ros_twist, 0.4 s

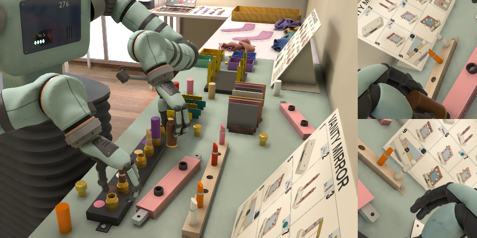R 507 -219 104, -1 0 -100, 98 18 -1, 40, tips 13 13 105, 20 65 105, 5 65 106. L 479 4 127, 1 0 -100, -98 20 0, 19, tips 13 -22 104, 20 -55 105, 5 -53 105. Base. Camera 889 -613 513, -48 76 -43, 84 54 1

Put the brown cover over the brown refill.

right_twist: {linear: {x: 0.136, y: -0.085, z: 0.075}, angular: {x: 0.00, y: -0.02, z: -0.02}}
right_gripper: {position: 0.040}
right_thumb: {thumb_x: 0.000, thumb_y: 0.000, thumb_z: 0.000}
right_index: {index_x: 0.000, index_y: 0.000, index_z: 0.000}
right_middle: {middle_x: 0.000, middle_y: 0.000, middle_z: 0.000}
left_twist: {linear: {x: -0.071, y: -0.222, z: 0.034}, angular: {x: 0.00, y: 0.01, z: 0.00}}
left_gripper: {position: 0.004}
left_thumb: {thumb_x: -0.002, thumb_y: 0.003, thumb_z: 0.000}
left_index: {index_x: 0.000, index_y: 0.000, index_z: 0.000}
left_middle: {middle_x: 0.000, middle_y: -0.003, middle_z: 0.000}
cmd_vel: {linear: {x: 0.000, y: 0.000}, angular: {z: 0.000}}
